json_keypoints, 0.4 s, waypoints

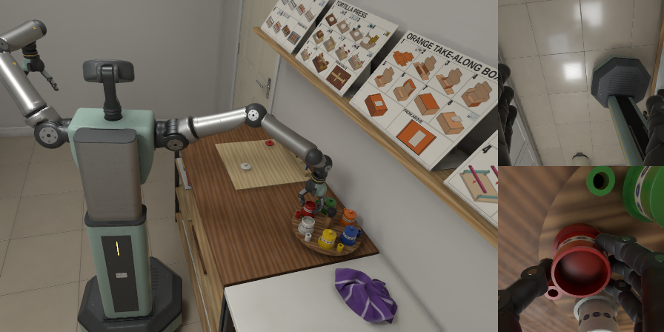R -123 -830 84, 0 0 -100, -50 -86 0, 47, tips 0 -33 145, 23 22 147, 0 32 147, -23 22 146. L 489 413 319, 0 0 -100, 0 -100 0, 126, tips 0 76 145, 23 -74 147, 0 -74 147, -23 -74 147. Base. Camera -1219 -259 1104, 79 -19 -58, -15 -98 12
{"right": {"points": [-123.4, -829.9, 204.2, -106.1, -800.9, 84.2, -140.1, -859.1, 84.2], "thumb": [0.0, -33.2, 144.9], "index": [23.0, 22.2, 147.1], "middle": [0.0, 31.9, 146.6], "ring": [-23.0, 21.6, 146.1]}, "left": {"points": [489.4, 413.4, 439.0, 489.3, 340.2, 319.1, 489.2, 486.3, 319.0], "thumb": [0.0, 75.7, 144.9], "index": [23.0, -74.1, 146.5], "middle": [0.0, -74.1, 146.5], "ring": [-23.0, -74.1, 146.5]}, "base": [0.0, 0.0, 0.000]}

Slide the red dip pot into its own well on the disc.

{"right": {"points": [-120.7, -833.1, 203.0, -107.7, -810.4, 82.9, -131.9, -857.2, 83.0], "thumb": [0.0, -12.1, 139.0], "index": [23.0, 9.4, 143.2], "middle": [0.0, 19.3, 143.9], "ring": [-23.0, 11.0, 143.5]}, "left": {"points": [489.5, 412.6, 439.3, 489.4, 339.5, 319.3, 489.4, 485.6, 319.3]}}
